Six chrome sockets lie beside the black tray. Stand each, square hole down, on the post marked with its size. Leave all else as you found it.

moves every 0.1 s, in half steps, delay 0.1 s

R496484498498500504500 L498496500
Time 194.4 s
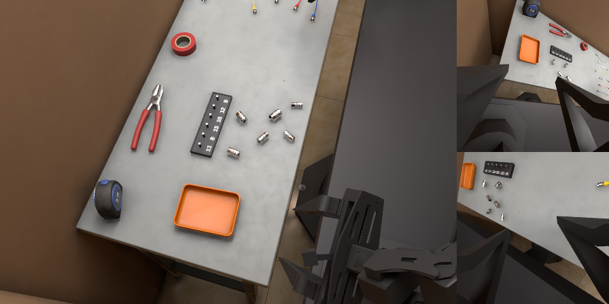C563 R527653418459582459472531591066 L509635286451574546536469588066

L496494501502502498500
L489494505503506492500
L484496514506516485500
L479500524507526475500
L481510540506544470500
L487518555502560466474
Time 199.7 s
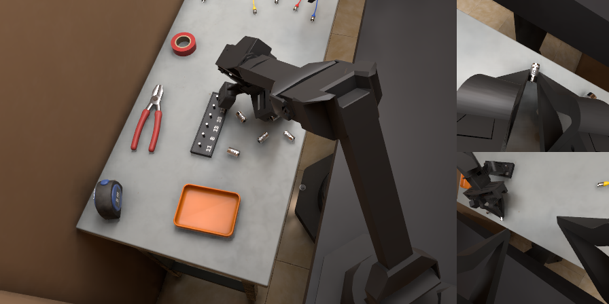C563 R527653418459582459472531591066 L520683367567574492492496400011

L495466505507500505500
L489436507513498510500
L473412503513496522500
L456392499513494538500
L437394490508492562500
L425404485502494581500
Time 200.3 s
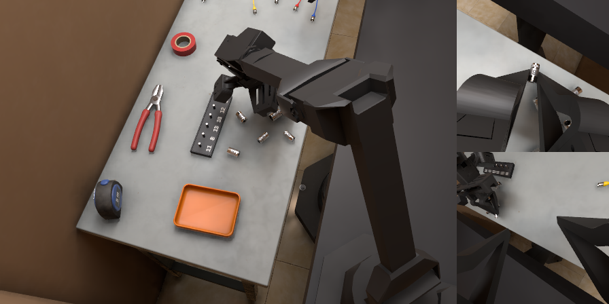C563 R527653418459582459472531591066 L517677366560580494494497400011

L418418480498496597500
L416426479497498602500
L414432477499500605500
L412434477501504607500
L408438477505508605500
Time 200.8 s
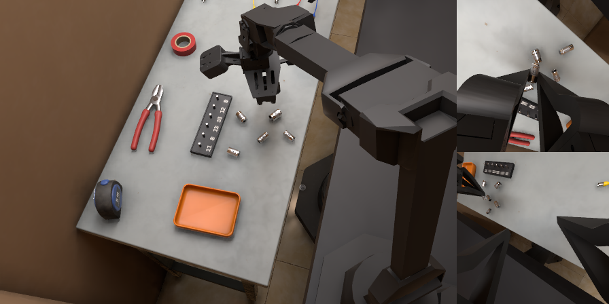C563 R527653418459582459472531591066 L501668361504599489501489401011

L406442478509516604500
L402446478514524600500
L400450478516532595500
L396458475520538583500
L399470473519544571500
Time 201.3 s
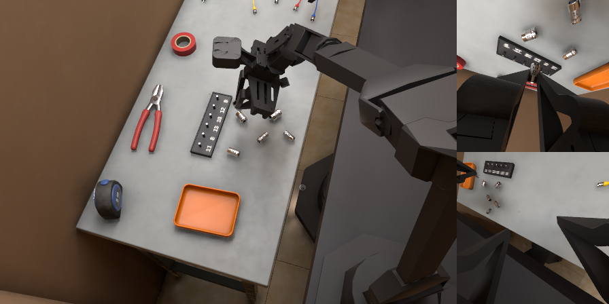C563 R527653418459582459472531591066 L482664355441581496497493400011

L409500473516542548500
L425530475508538529500
L450540482502528514500
L471544486495518505500
L487534492
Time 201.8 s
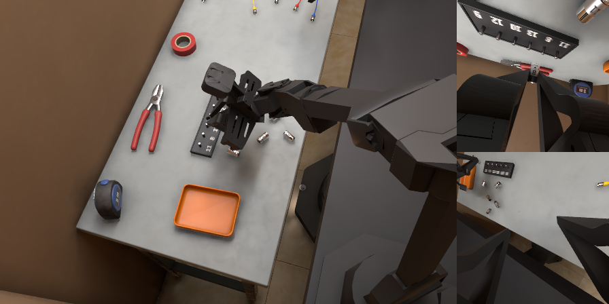C563 R527653418459582459472531591066 L467668351424562517476497403011

L495518495496506500500
hold
hold
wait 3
L496500500
L490502499501500504500
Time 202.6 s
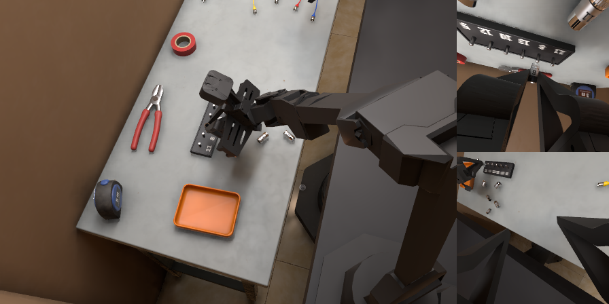C563 R527653418459582459472531591066 L466671350424563519472495404011

L480504498505498511500
L474504499506498513500
hold
L484502496
L492498497500500504500
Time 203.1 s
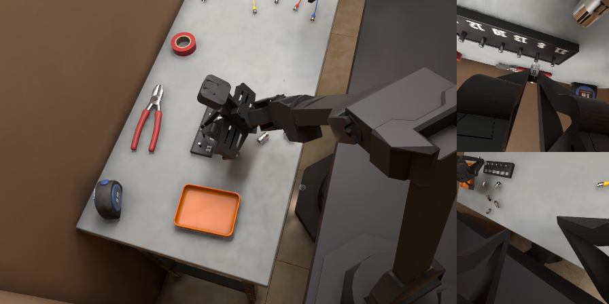C563 R527653418459582459472531591066 L464672350421559520473497404011

L494498497
hold
L498498500
L500502500500502502500
L502502502
L502502502
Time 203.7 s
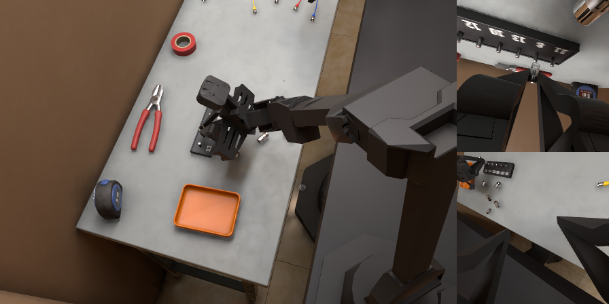C563 R527653418459582459472531591066 L463673350421558520473496404011

hold
hold
hold
L500502502502500502500
L499508506
L497516510503500504500
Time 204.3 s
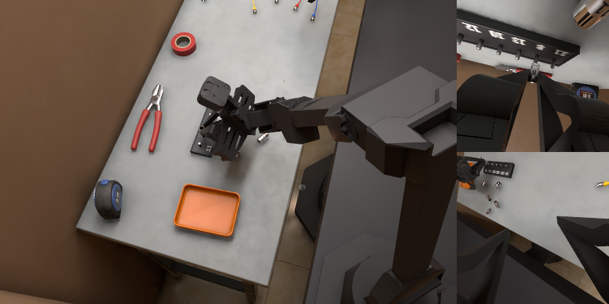C563 R527653418459582459472531591066 L463673350421558521472497404011

L497516512
hold
hold
hold
hold
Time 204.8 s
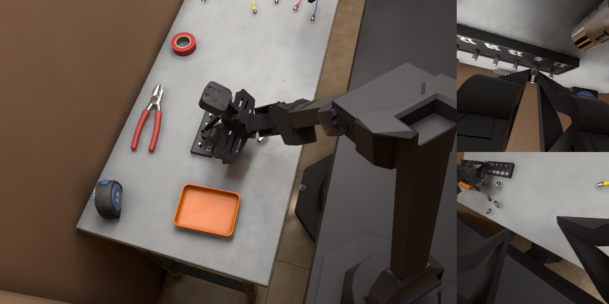C563 R527653418459582459472531591066 L463677351421557521472497404011

L497478508504502502510
L499466508505502505506
L501460508
L505454507
L510444503506502501500
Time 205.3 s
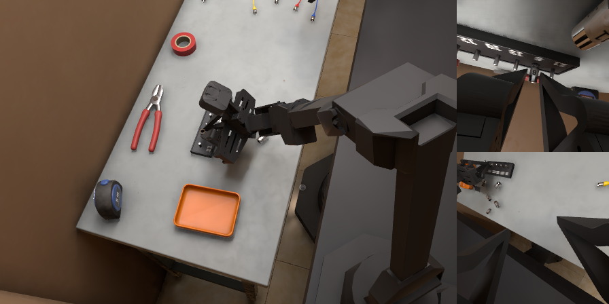C563 R527653418459582459472531591066 L463677351421557521472496404017

L516436498504500497500
L517432496501500488500
L517430496501500478500
L516436498498502468500
L514438500499500462517
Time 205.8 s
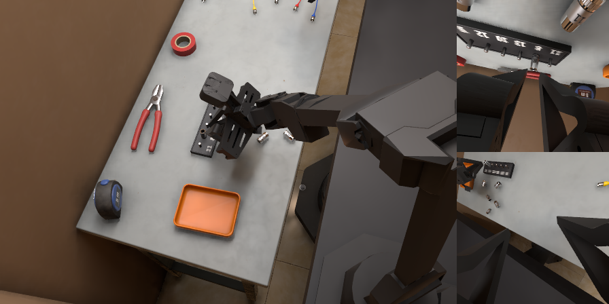C563 R527653418459582459472531591066 L467672348426565518471493405017

L514444502497500455500
L516452500494498451500
L521472495488498438500
L526492489481498427500
L531498490476498416500
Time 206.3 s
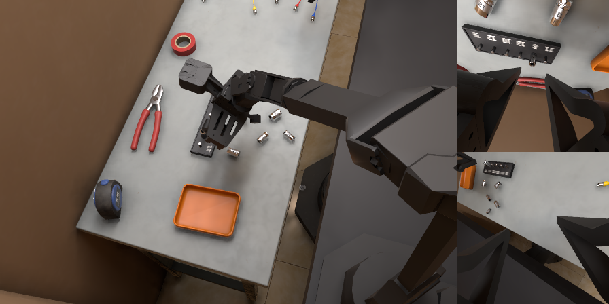C563 R527653418459582459472531591066 L471669346453588508466490407034

L535504490475500408500
L537504491473500406500
L535500490471502406500
L533502490471502406500
L530504488469504407500
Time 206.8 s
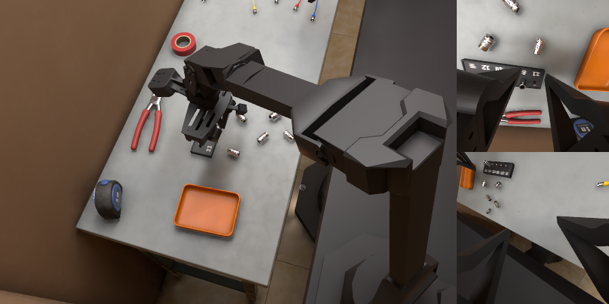C563 R527653418459582459472531591066 L478671342511599487459493409034

L524508489472504416500
L520512488477504427500
L511514493483502445500
L506516497489502462500
L500510500495500479500
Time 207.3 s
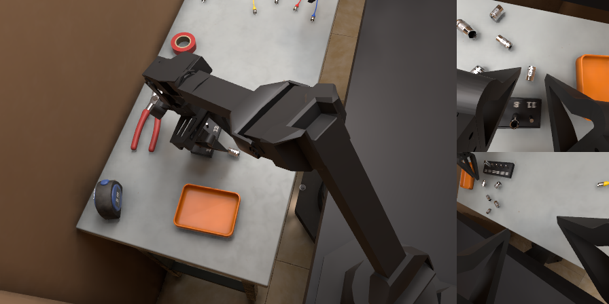C563 R527653418459582459472531591066 L483674340556577470455498411034

hold
hold
hold
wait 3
L495500505
L495510507502498502500
